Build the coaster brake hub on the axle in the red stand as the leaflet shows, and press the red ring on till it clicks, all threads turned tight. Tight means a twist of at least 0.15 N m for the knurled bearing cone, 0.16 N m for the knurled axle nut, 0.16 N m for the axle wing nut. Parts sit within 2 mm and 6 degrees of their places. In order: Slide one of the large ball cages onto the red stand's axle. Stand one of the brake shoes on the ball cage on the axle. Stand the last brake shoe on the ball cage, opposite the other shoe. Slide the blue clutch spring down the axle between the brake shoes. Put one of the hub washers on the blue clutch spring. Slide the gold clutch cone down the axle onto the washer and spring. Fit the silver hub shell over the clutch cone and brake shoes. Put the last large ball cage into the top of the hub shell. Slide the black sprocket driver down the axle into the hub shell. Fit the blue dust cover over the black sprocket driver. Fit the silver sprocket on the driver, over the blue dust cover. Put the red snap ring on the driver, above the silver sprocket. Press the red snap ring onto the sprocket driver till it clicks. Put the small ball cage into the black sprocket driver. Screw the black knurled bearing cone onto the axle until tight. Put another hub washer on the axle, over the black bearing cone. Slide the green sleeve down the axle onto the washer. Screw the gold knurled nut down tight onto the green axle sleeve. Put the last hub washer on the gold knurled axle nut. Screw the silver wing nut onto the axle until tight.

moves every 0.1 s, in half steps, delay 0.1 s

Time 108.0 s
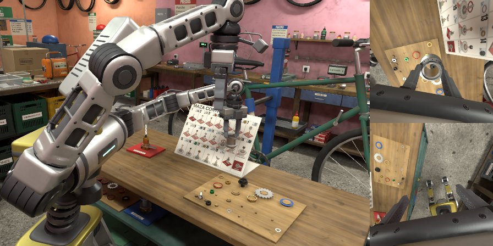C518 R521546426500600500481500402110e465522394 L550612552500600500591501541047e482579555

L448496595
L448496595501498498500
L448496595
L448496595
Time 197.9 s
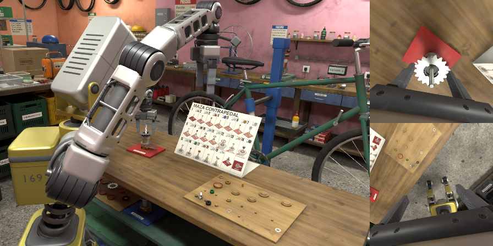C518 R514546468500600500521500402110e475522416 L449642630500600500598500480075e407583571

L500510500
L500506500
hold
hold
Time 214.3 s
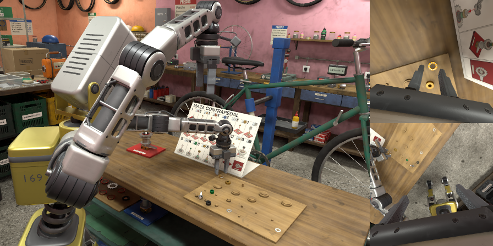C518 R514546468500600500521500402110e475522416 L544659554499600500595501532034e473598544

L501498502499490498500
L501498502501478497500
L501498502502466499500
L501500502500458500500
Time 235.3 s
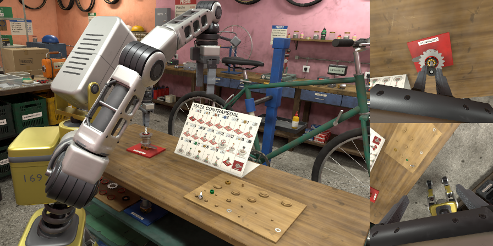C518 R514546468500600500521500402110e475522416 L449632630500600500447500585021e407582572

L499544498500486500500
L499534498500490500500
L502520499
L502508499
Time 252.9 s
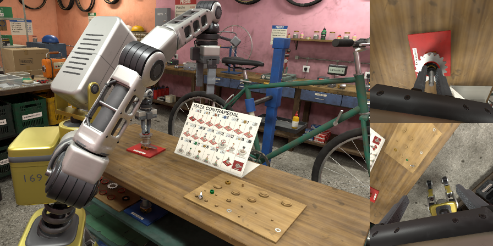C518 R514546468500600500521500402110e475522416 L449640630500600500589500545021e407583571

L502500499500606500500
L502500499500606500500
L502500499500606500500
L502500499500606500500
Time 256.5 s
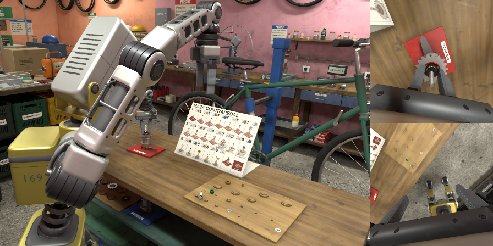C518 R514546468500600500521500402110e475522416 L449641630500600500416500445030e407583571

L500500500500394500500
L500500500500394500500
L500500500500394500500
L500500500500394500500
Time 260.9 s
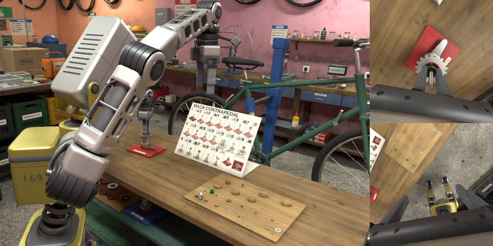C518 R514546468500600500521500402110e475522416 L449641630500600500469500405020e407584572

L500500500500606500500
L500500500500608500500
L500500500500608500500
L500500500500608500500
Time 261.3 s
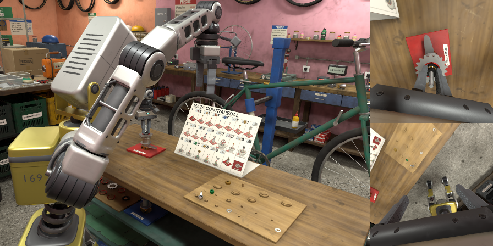C518 R514546468500600500521500402110e475522416 L449641630500600500407500463020e407584571

L501500502500604500500
L501500502500590500500
L502500499500572500500
L502500499500550500500
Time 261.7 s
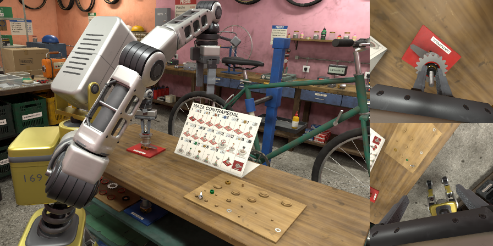C518 R514546468500600500521500402110e475522416 L449641630500600500402500522021e407584572

L502500499500532500500
hold
hold
L502500499499500498510
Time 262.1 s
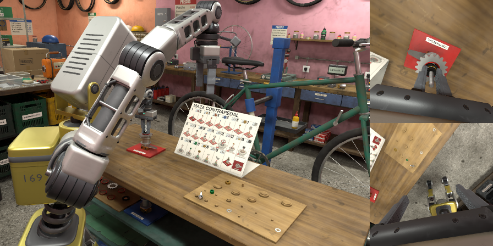C518 R514546468500600500521500402110e475522416 L449641630499600500409499541020e407584572

L502500499499500498509
hold
L498500501501470502500
L498500501501426502500
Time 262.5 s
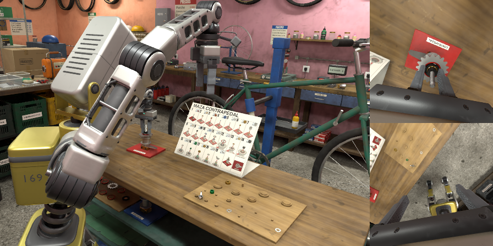C518 R514546468500600500521500402110e475522416 L449641630500600500408500538029e407584572

L500500500500400500500
L500500500500392500500
L500500500500390500500
L500500500500390500500
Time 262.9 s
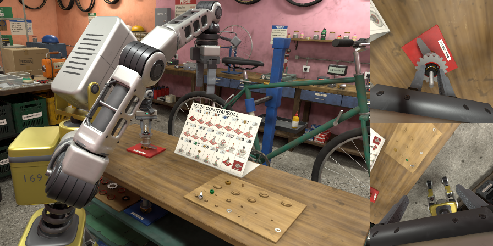C518 R514546468500600500521500402110e475522416 L449641630500600500406499466029e407584572

L500500500500402500500
L500500500500420500500
L500500500500442500500
L500500500500462500500
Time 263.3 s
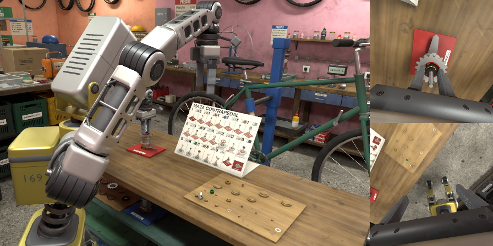C518 R514546468500600500521500402110e475522416 L449641630500600500447499415029e407584572

L500500500500480500500
hold
hold
L500500500502500499471
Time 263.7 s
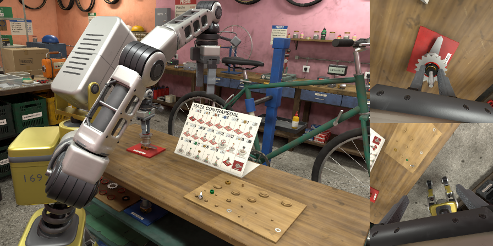C518 R514546468500600500521500402110e475522416 L449641630500600499459499409029e407584572

hold
L500500500
hold
L500500500500506500500
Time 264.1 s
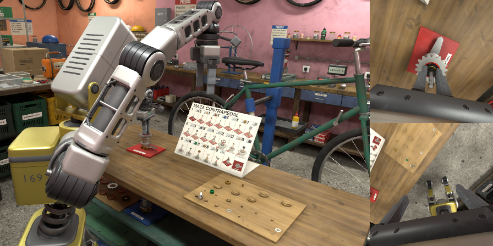C518 R514546468500600500521500402110e475522416 L449641630500600500459500409020e407583571

L500500500500534500500
L500500500500562500500
L500500500500574500500
L500500500500580500500
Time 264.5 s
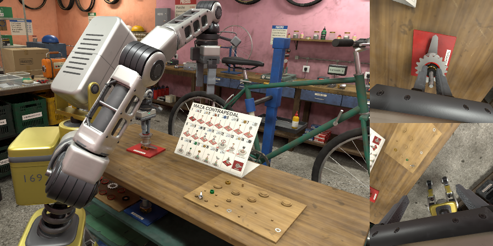C518 R514546468500600500521500402110e475522416 L449641630500600500434500425021e407583571

L500500500501580502500
L500500500501578502500
L500500500500572500500
L501500502499564498500
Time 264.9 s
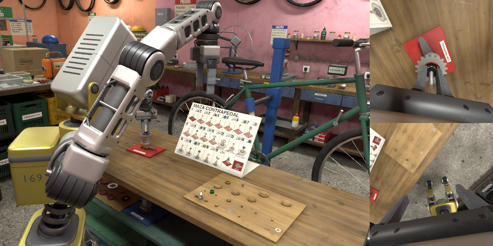C518 R514546468500600500521500402110e475522416 L449641630500600500402500479020e407583571

L501502502500548500500
L502500499500532500500
L502500499500516500500
hold
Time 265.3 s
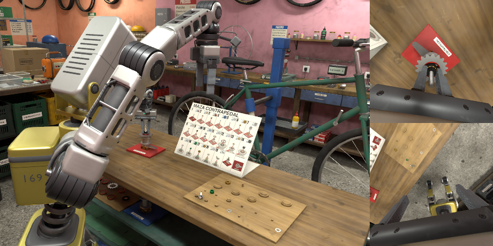C518 R514546468500600500521500402110e475522416 L449641630500600500400500502021e407584571

hold
L502500499500502500513
hold
L500500500500502500500
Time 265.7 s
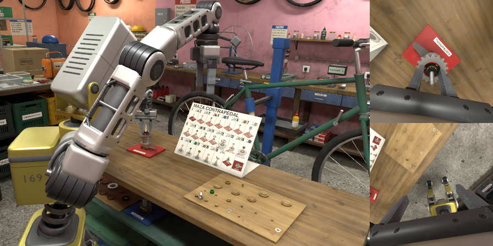C518 R514546468500600500521500402110e475522416 L450641630500600500400500503034e407584572

hold
hold
hold
L498480501
L500454500
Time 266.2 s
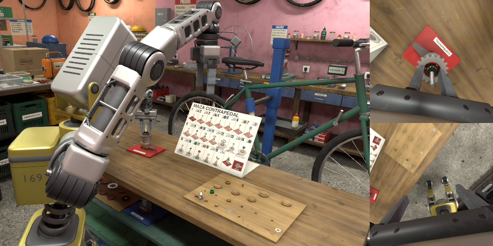C518 R514546468500600500521500402110e475522416 L449641630500600500400500504034e407584571

L506428494500498500500
L512420482500496500497
L529442457500492500500
L547474430500488500500
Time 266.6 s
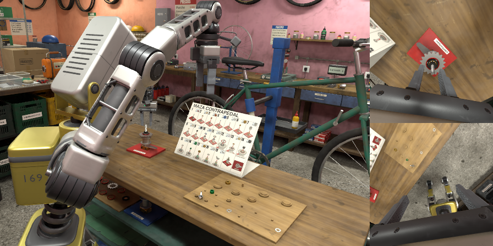C518 R514546468500600500521500402110e475522416 L451625627500600500400500501034e406581571

L555502417500486500500e476474497
L558518413497484499500e488490496
L559522412497484499500e497502499
L559522412499484498500
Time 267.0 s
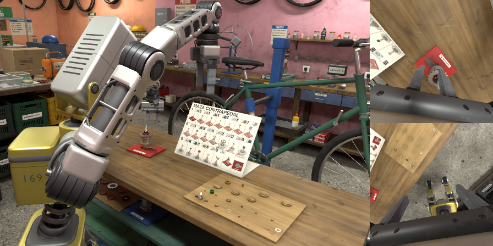C518 R514546468500600500521500402110e475522416 L463626609500600500400500490031e403578571

L559518412499484498500
L558520413498484501500
L559520415500484500500
L559520415499484498500
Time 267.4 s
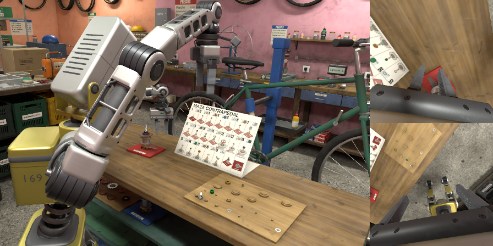C518 R514546468500600500521500402110e475522416 L476630590499600500402499479031e408584572

L558518413499484498500
L559518415500484500500
L559518415500484500500
L559520415499484498500
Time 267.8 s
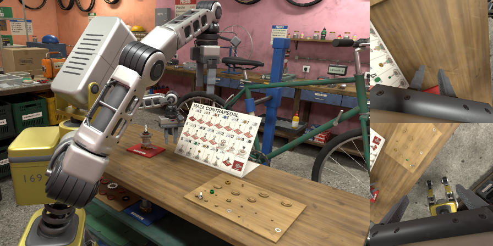C518 R514546468500600500521500402110e475522416 L487634574500600501405500469031e416593572

L559520415499484498500e569538485
L556518415498484501500e571522484
L558518413498484501500e570514482
L559520415500484500500e569514478
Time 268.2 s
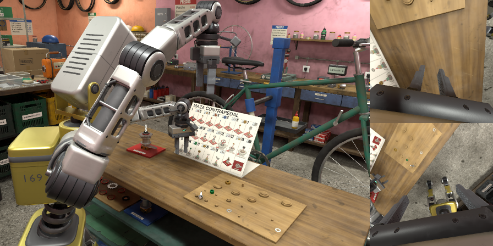C518 R514546468500600500521500402110e475522416 L500638555500600500410500457031e431601568

L557520416500484500500e570506475
L556518415499484498500e571508469
L558518413499484498500e572508464
L559518415500484500500e573504458
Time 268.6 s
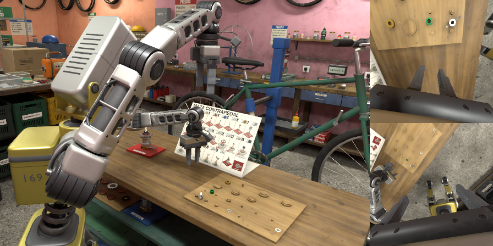C518 R514546468500600500521500402110e475522416 L514643534500600500416500446031e451604561

L559518415500484500500
L557518416499484498500
L556520415499484498500
L557520416500484500500
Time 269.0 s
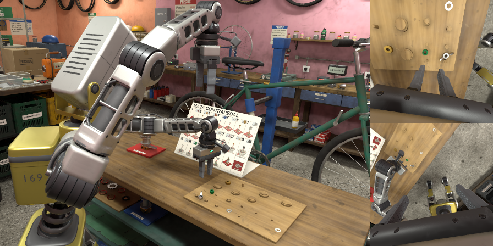C518 R514546468500600500521500402110e475522416 L525646518499600500423499437031e463605552

L557522416500486500500
L555526417501486497500
L549536426501490497500
L543540438500494500500
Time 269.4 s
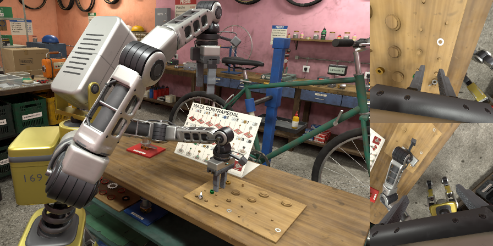C518 R514546468500600500521500402110e475522416 L537651500500600500430500428031e476607536

L530538456500496500500
L520530472
L508518487
L502506496
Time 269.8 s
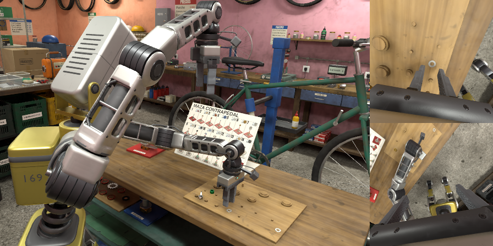C518 R514546468500600500521500402110e475522416 L544659489499600500433500426031e482608525

hold
L500500500
L500500500500502500500
L500500500500516500500
L500500500500532500500
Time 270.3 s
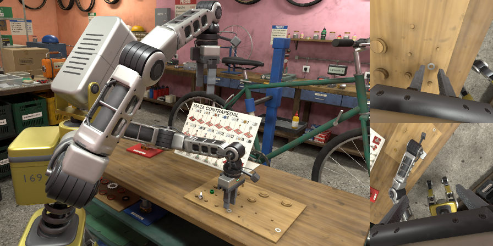C518 R514546468500600500521500402110e475522416 L545660489500600500432500426031e482608524

L500500500499552498500
L500500500500568500500
L501500502500574500500
L500500500500576500500
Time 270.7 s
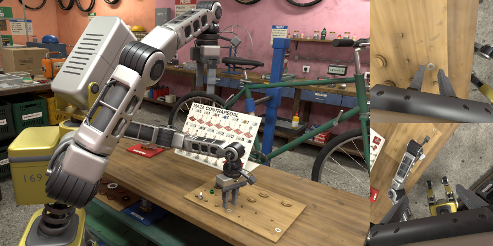C518 R514546468500600500521500402110e475522416 L545660489500600500408500462031e482607525

L500500500500578500500
L500500500500578500500
L501500502500576500500
L500500500500570500500
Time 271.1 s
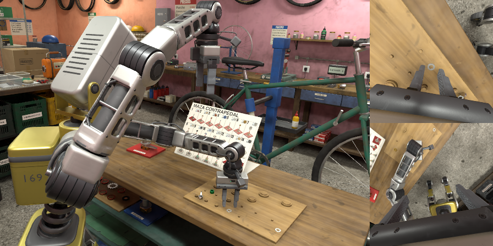C518 R514546468500600500521500402110e475522416 L545660489500600500402500519031e483605526

L500500500500554500500e500502500
L500498500500536500500
L500500500500520500500
hold
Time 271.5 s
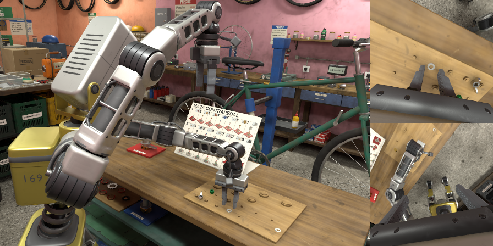C518 R514546468500600500521500402110e475522416 L545660489500600500415500552031e483605526

hold
L500516500
L500532500
L500530500
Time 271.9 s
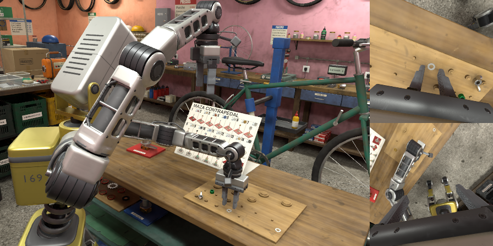C518 R514546468500600500521500402110e475522416 L545662489500600500416500554031e483606525

L500518500
hold
L500502500
L500502500500500500469
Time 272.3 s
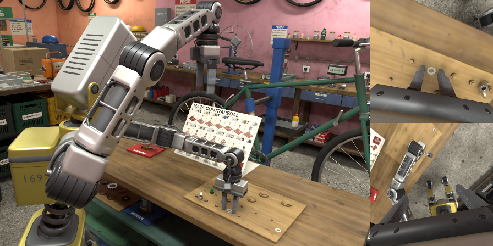C518 R514546468500600500521500402110e475522416 L545665489500600500416500553031e482607525

hold
hold
hold
hold
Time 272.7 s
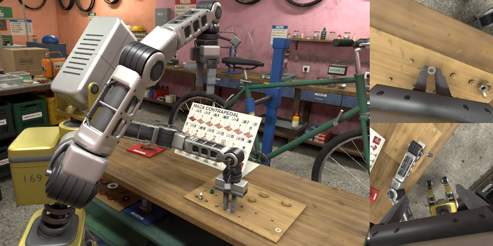C518 R514546468500600500521500402110e475522416 L545665489500600500416500554018e482607525

hold
L500478500
L500452500
L499424503500498500500
L496406505
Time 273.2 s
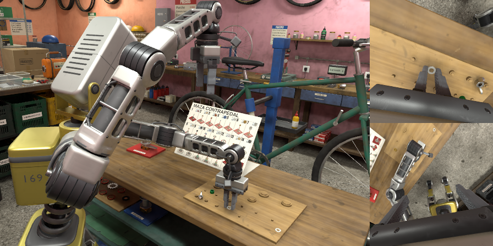C518 R514546468500600500521500402110e475522416 L545660489500600500415500553018e483605526

L490396514498496501500
L483398526500494500500
L471410543501490502500
L461424560501486502500e471456560
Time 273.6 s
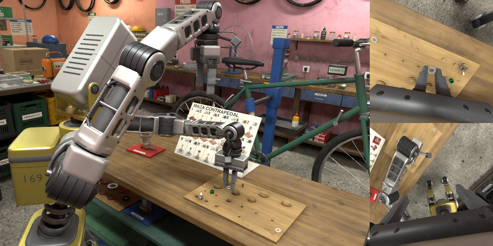C518 R514546468500600500521500402110e475522416 L542637493501600500414501550018e482593534

L451444574498482501500e458456574
L443464581498480501500e444468578
L440484586499478503500
L439494589501476502500
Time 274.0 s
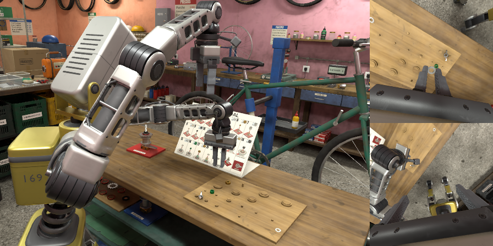C518 R514546468500600500521500402110e475522416 L531626509501600500407501538018e470587550

L440500590501478502500
L440500590500478500500
L439500589500478500500
L439500589500478500500
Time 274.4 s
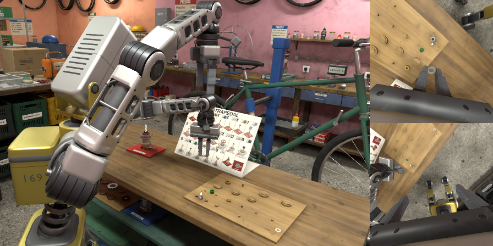C518 R514546468500600500521500402110e475522416 L519625527500600500403500523018e458587560

L440500590501478502500
L440500590501478502500
L439500589500478500500
L439500589500478500500
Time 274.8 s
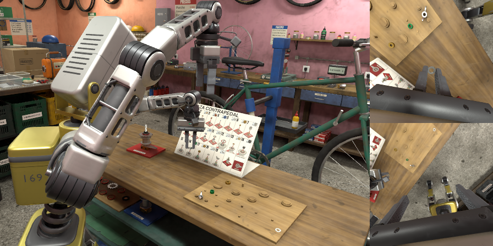C518 R514546468500600500521500402110e475522416 L504625549500600500400500504018e435586570

L439500589498478501500
L439500589498476501500
L440500590501476502500
L440500590503478501500
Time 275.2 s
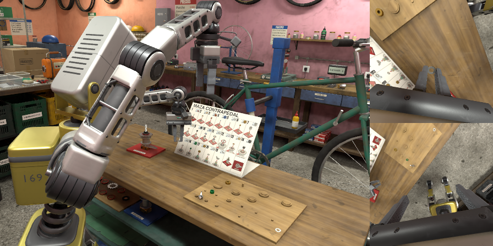C518 R514546468500600500521500402110e475522416 L493625566500600499401500489018e422585572

L440500590500478500500
L439500589500478500500
L439500589501478502500
L439500589501478502500
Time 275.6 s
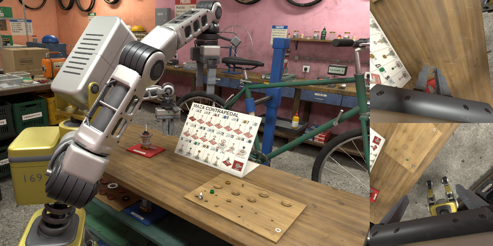C518 R514546468500600500521500402110e475522416 L479625586500600499404500473018e410582572

L440500590502478499500
L440500590502478499500
L437500590500478500500
L439500589501478502500
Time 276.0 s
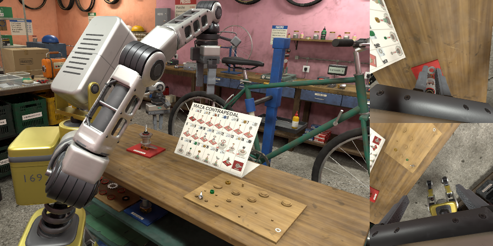C518 R514546468500600500521500402110e475522416 L466625605500600500410500457018e403581571

L442500587501478502500
L446500582501480502500
L457500562502484499500
L473500542502490499500
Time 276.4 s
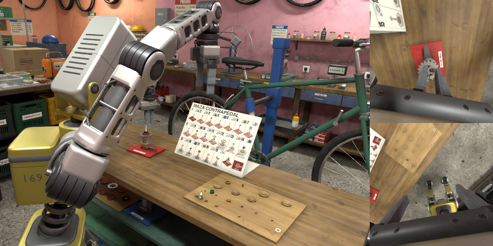C518 R514546468500600500521500402110e475522416 L453625624500600499418499443018e406581571

L488500522503494501500
L497500507501498502500
hold
hold
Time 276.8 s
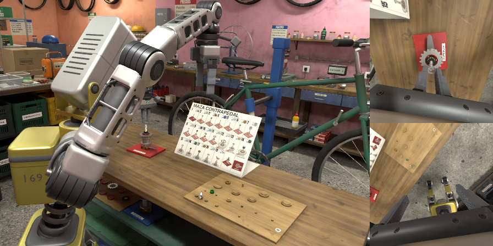C518 R514546468500600500521500402110e475522416 L449625630500600500421500438018e408582572

hold
hold
hold
L503500501
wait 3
